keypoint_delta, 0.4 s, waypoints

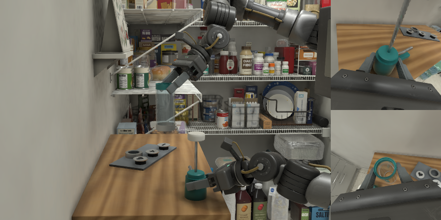R 3 128 1128, -70 64 -31, -40 0 92, 55. L 84 373 1015, -78 37 50, 54 0 84, 58. Camera 415, 0 17 99, 100 0 0

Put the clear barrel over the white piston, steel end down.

R568467412521501487508500457 L500500500495500491506500508
